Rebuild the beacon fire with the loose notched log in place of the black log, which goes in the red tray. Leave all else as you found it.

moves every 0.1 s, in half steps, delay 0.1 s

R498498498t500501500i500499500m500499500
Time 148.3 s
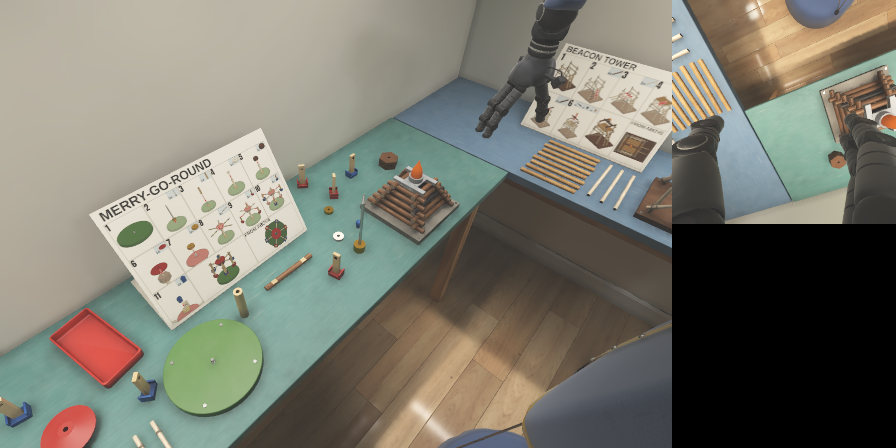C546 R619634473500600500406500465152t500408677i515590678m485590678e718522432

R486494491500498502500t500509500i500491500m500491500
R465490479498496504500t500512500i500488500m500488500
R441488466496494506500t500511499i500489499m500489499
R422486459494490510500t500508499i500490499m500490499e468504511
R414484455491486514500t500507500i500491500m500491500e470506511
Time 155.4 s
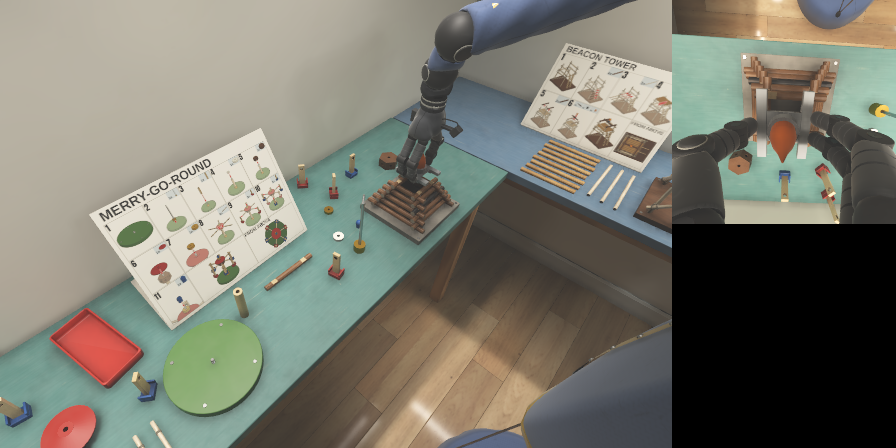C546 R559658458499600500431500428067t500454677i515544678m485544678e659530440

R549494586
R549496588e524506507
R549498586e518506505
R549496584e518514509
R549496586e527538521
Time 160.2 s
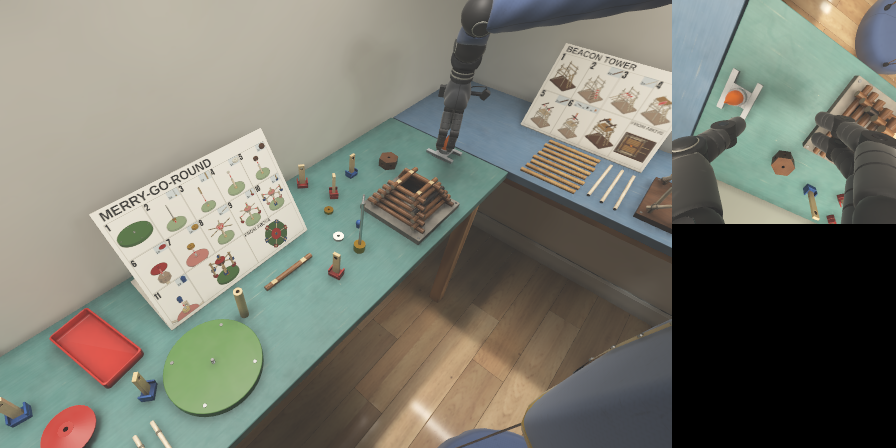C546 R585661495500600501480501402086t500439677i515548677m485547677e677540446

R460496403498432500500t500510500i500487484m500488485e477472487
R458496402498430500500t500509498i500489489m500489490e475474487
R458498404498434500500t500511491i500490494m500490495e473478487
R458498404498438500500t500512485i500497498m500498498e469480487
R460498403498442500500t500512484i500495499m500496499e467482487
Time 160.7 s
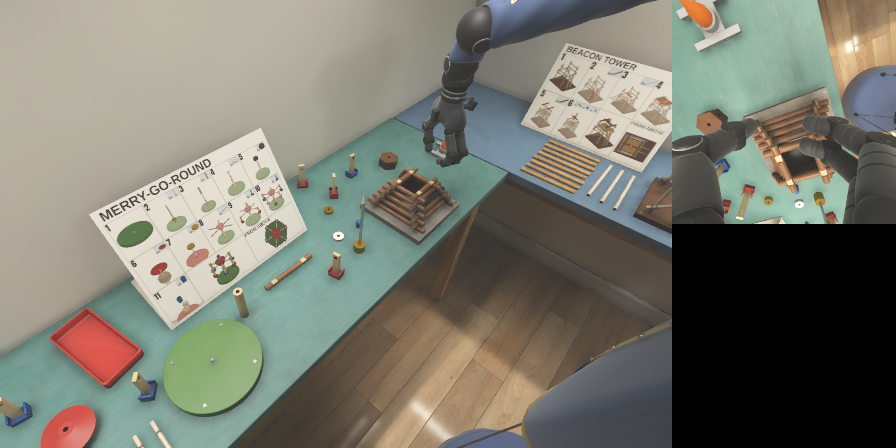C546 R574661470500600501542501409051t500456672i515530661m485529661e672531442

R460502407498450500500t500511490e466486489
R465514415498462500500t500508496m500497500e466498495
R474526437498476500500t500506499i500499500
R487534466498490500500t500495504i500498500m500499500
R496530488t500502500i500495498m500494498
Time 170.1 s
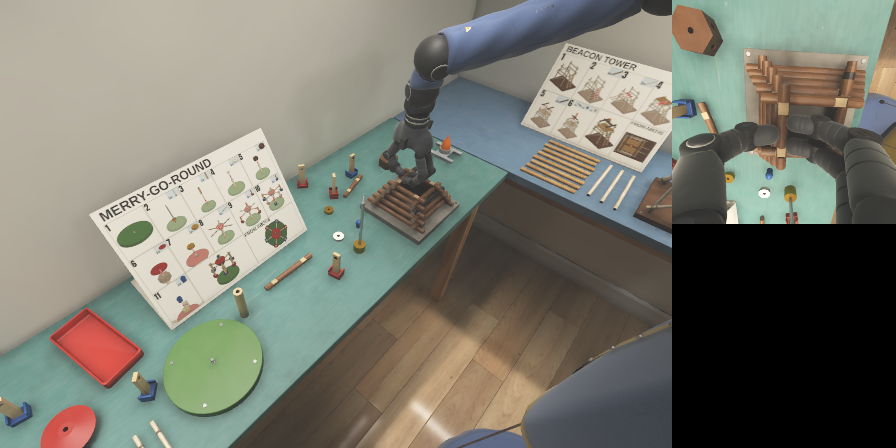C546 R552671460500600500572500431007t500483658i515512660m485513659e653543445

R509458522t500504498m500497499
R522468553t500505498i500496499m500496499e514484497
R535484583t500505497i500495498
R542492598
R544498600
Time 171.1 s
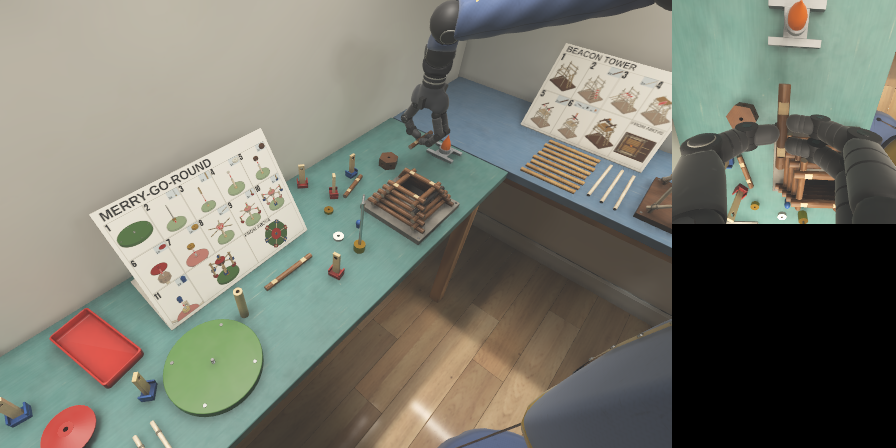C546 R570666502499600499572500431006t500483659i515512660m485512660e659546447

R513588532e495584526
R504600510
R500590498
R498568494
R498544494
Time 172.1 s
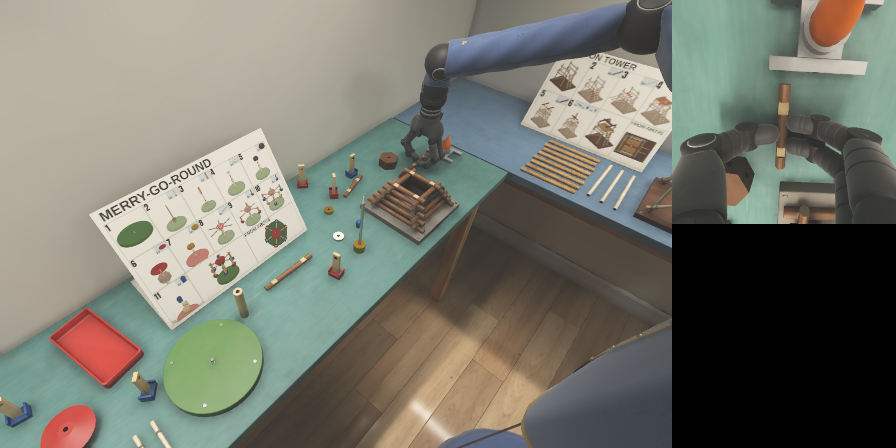C546 R573694509500600500572500431006t500483659i515512660m485512660e658565452

Rt500502499i500499499m500499499
R498498498t500499500i500501500m500501500
Rt500498500i500502500m500502500
Rt500496500i500504500m500504500
R500498496t500495500i500505500m500505500
R500494496t500489501i500512500m500512500
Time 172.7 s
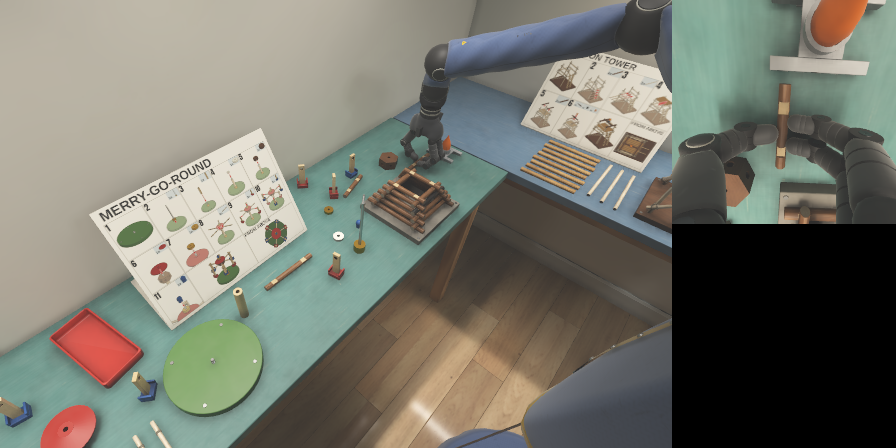C546 R573694509500600500572500431010t500481659i515514660m485514660e658565452

R500474498t500493500
R500448498i500508500
R500424498
R498410496
R498402488500508500500e499448486
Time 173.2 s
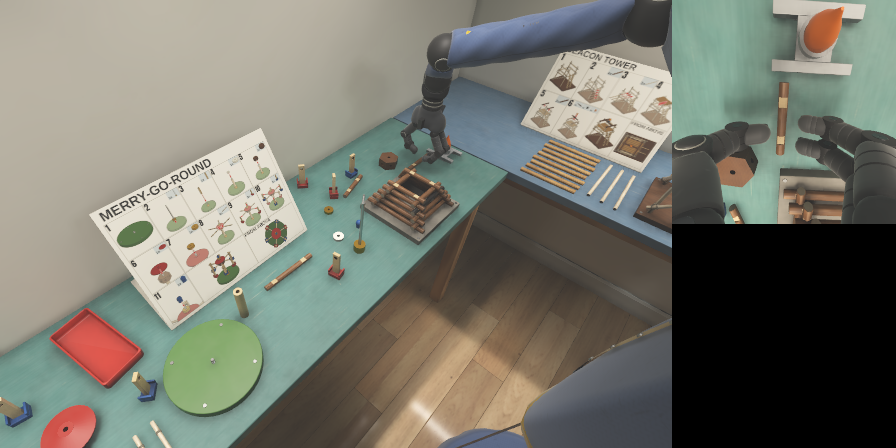C546 R573682509499600500572500431031t500472659i515526660m485526660e660556450

R495406474500520498500
R492428450500544498500
R487454426498568500500
R487480420498578500500
R485492423498582498500
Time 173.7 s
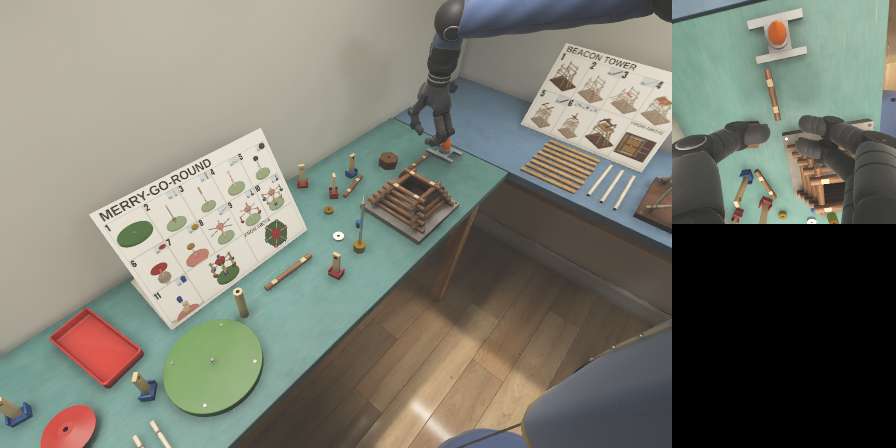C546 R571664499499600501547501412031t500472659i515526660m485526660e665549449

R483498425498582498500e506522508
R485500425498580500500e506522508
R487500422498580500500e506524508
R487498420498580500500
R485502421498572500500e494504500
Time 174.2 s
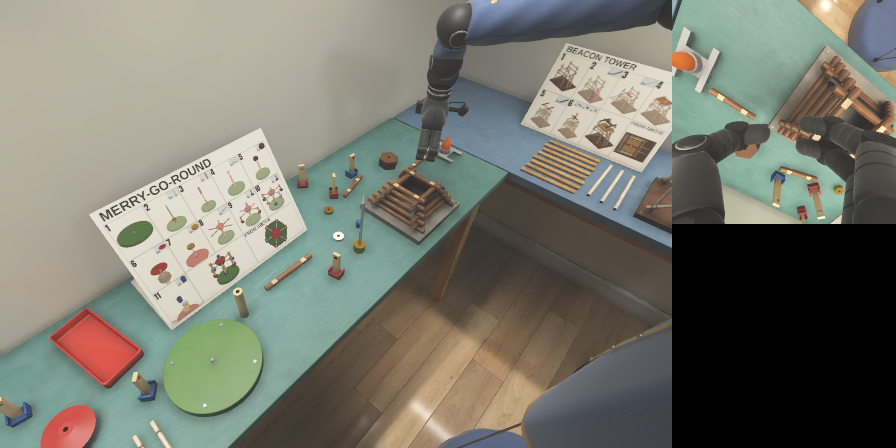C546 R567664478500600501472501404031t500472659i515526660m485526660e670553451

R485512419498562500500e484474491
R488522436498540500500e480474491
R495530466498518500500e486500499
R500528488
R500514498
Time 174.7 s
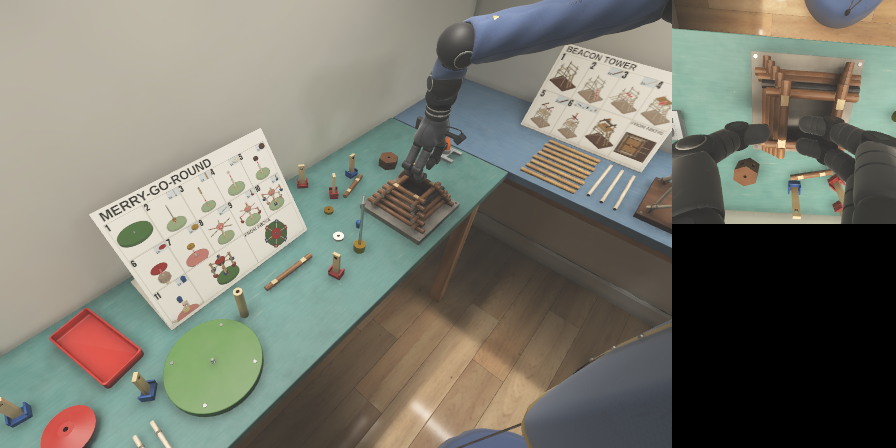C546 R564669461500600501431500427031t500472659i515526660m485526660e667550449

R500500498500500500500
hold
hold
R498498498
hold
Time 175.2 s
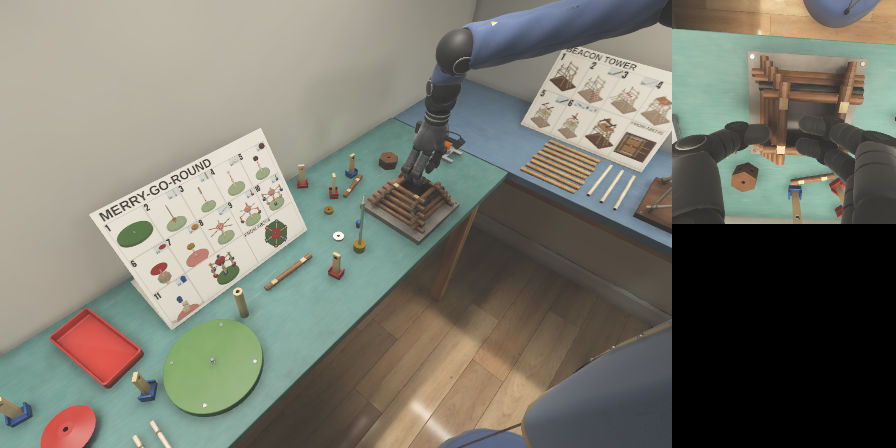C546 R564670461500600500431500428031t500472659i515526660m485526660e667551450

hold
R500498498t500503500i500499500m500499500
R498510498t500507500i500495500m500495500
R498522500
R498516500i500495500m500495500
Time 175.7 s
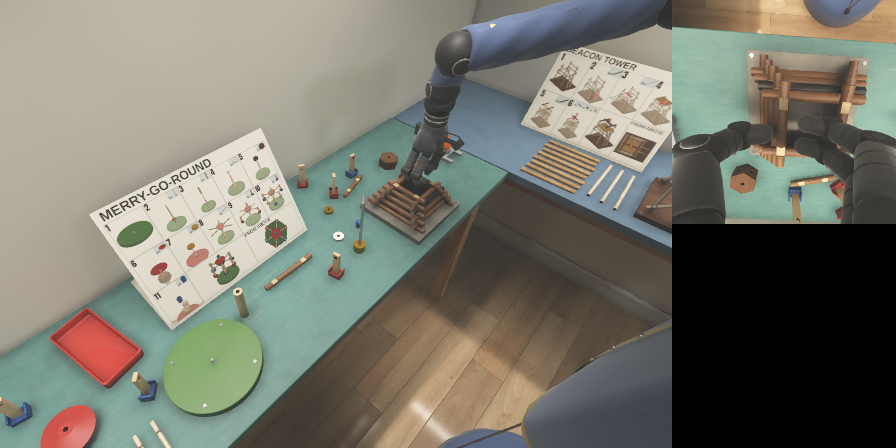C546 R564673462500600500431500427022t500478659i515523660m485522660e666553450

Rt500502500i500495500m500495500
Rt500502500i500495500m500495500
R500498498t500503500i500495500m500495500
Rt500504500i500495500m500495500
Rt500504500i500495500m500495500
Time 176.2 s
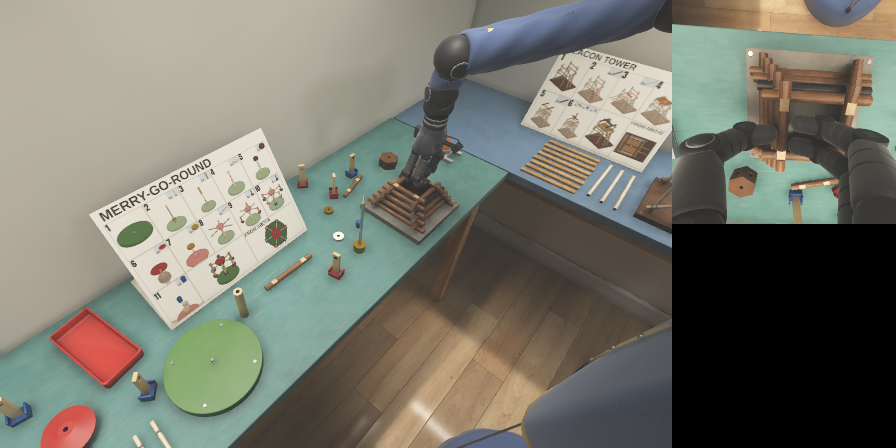C546 R564674462500600500431500427011t500482659i515516660m485515660e666554450

Rt500504499i500495500m500495500
Rt500501499i500495500m500495500
Ri500499499m500499499
Rt500503497i500498498m500498498
Ri500499498
R498496498t500505498i500498499m500497499
R498488496i500497499
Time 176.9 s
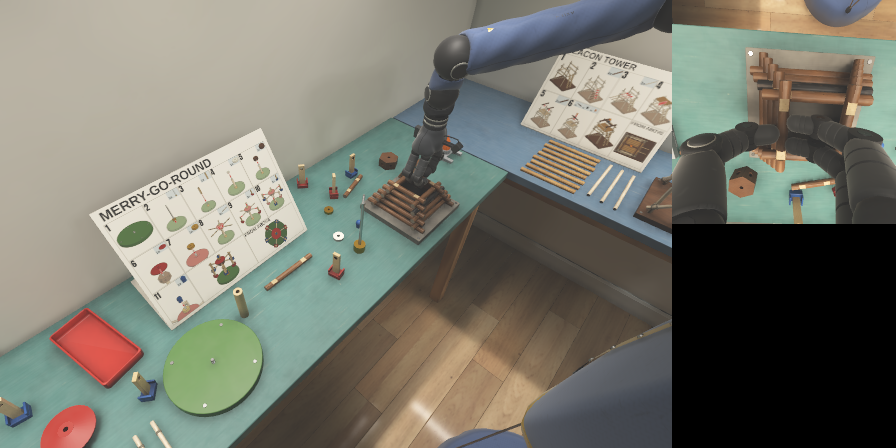C546 R564674462500600500431500427007t500483658i515513660m485512660e666554450

R500476498t500505498m500496498
R500462504t500505497i500496498m500495497
R499452514e493454484
R496460544e483448481
R495472574e478476489
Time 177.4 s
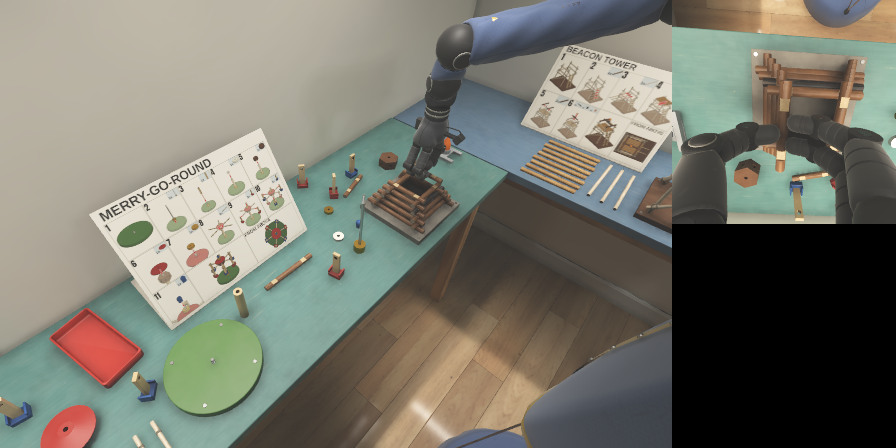C546 R564666465500600500431500427006t500484659i515513660m485512660e666545447

R498488596e476506499
R496496602e470510499
R496498600e464514499
R496496600
R496496596
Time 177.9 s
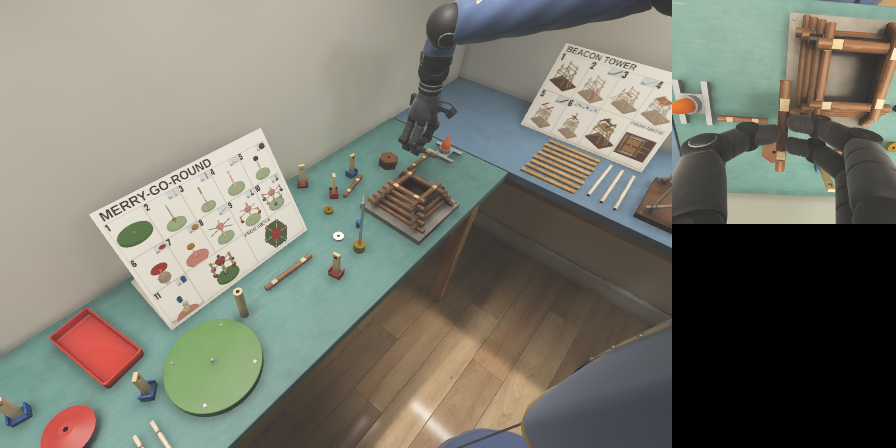C546 R563664492500600499431499427006t500484659i515513660m485512660e658546447

R496498600
R496500600
R496504600
R495522588
R495544576t500506497i500495497
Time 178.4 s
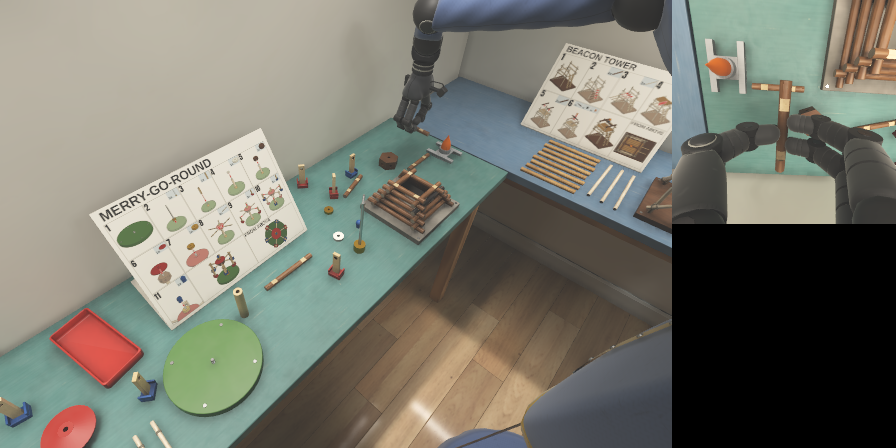C546 R562665519499600499431499428006t500484659i515513660m485512660e641556446

R498574548
R499590520
R500592504
R500582498
R500560496
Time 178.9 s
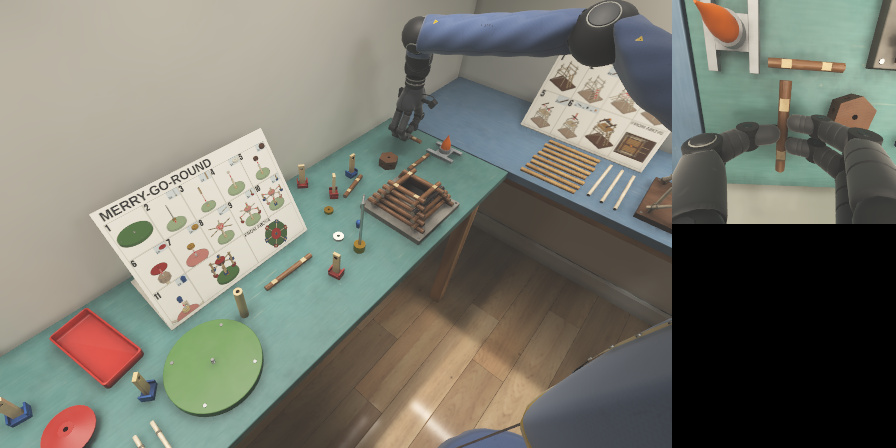C546 R562684529500600499431499427006t500484659i515512660m485512660e634571447

R500540494
R500518496
R500504496
hold
hold
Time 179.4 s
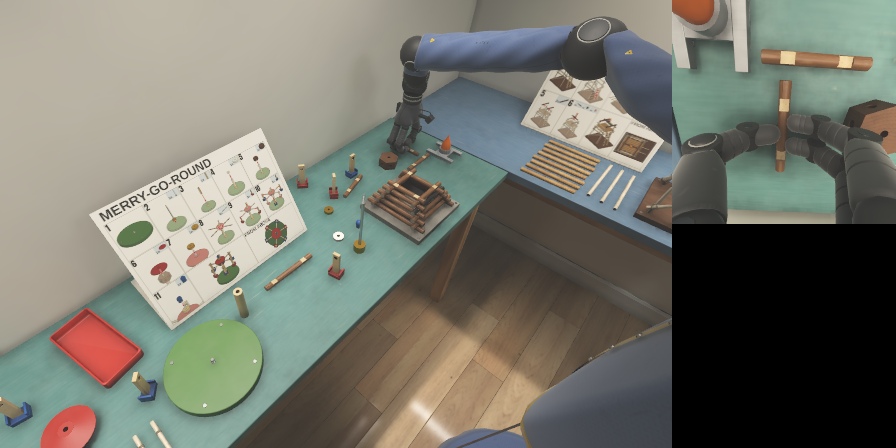C546 R562694529500600500431500427006t500484659i515512660m485512660e634577448

R500500498t500504498i500496498m500496498
Rt500501499i500499499m500499499
Rt500499500i500501500m500501500
Rt500498500i500502500m500502500
Rt500496500i500504500m500504500
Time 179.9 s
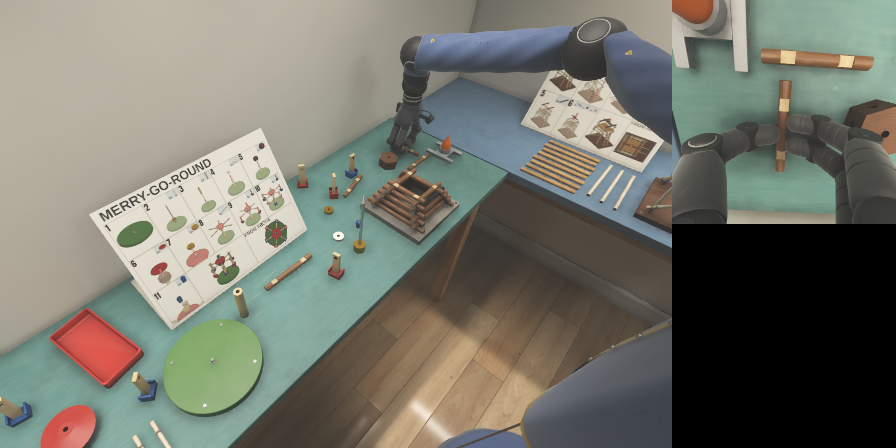C546 R562694529500600500431500427007t500483659i515513660m485513660e634577448

R500494496t500495500i500505500m500505500
R500472496t500489501i500512500m500512500
R500446496t500492500
R500420496
R500406494
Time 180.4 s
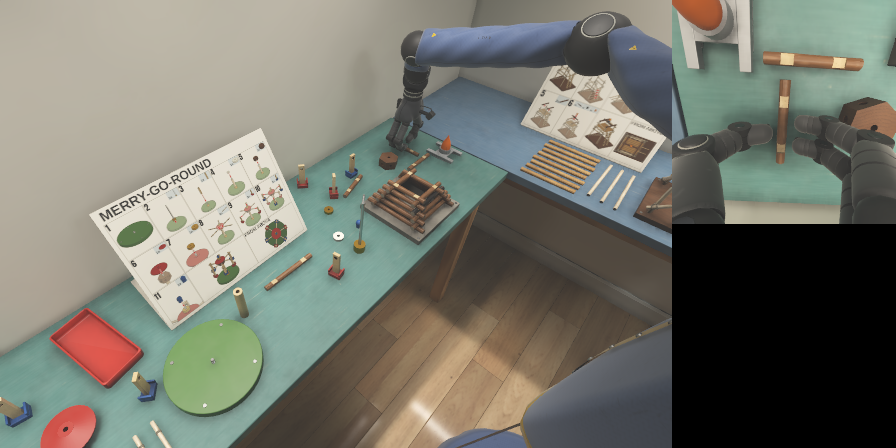C546 R562687529500600500431500427029t500473659i515524660m485524660e635571447

R499402484
R497408466e502440488
R492432436
R489460410
R488484400
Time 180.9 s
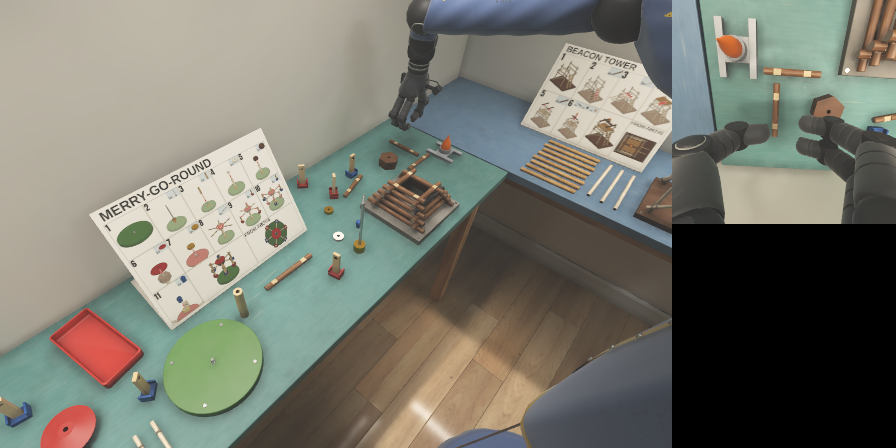C546 R561666521500600501431500427031t500472659i515526660m485526660e641556446

R486496396
R484498393
R484498393e522492503
R484498395e514492501
R486498394e512496502
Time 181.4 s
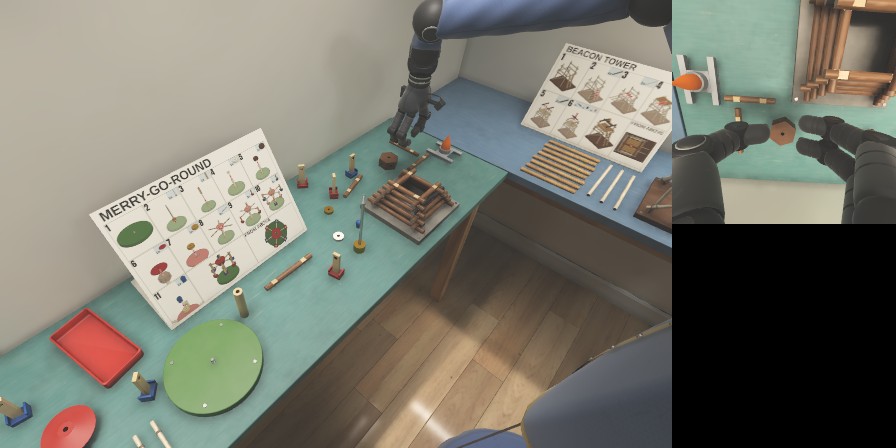C546 R557664494500600501431501427031t500472659i515526660m485526660e653549447

R486498392e508500502
R486500392e502500500
R486498394e498500500
R484500397e494502500
R486508402
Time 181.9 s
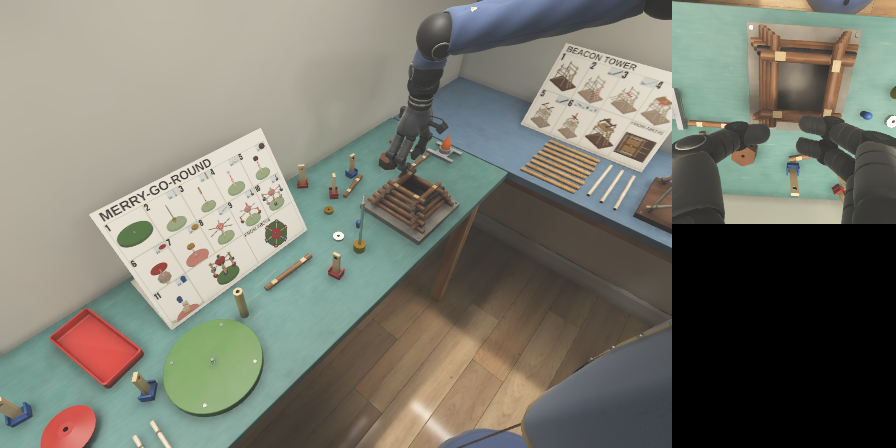C546 R553664463500600501431501428031t500472659i515526660m485526660e656546446

R489516410
R492526444
R495532476
R498524492
hold
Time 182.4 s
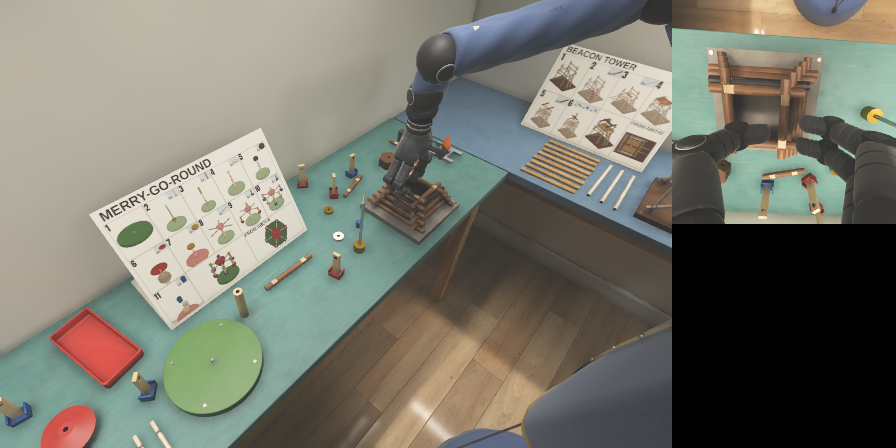C546 R551669448500600501431500428031t500472659i515526660m485526660e654549447

hold
hold
hold
hold
R500510498t500507500i500495500m500495500
